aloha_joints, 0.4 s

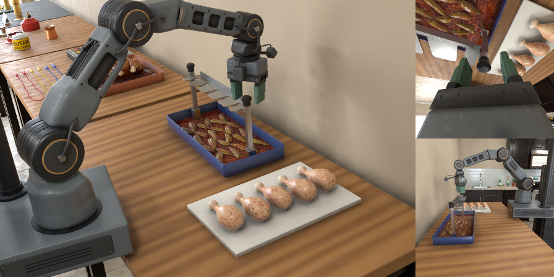R joints -17 39 71 0 71 -19, 584 164 211, -3 0 -100, 59 -81 -1, 58. Torso joints 579. Base. Camera 91 -1060 734, 26 86 -44, 94 -33 -10
[-0.300, 0.684, 1.243, 0.007, 1.239, -0.328, 0.61, 0.579, 0.000, 0.000, 0.000]

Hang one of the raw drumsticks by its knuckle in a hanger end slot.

[-0.275, 0.722, 1.063, -0.047, 1.452, -0.496, 0.61, 0.579, 0.000, 0.000, 0.000]
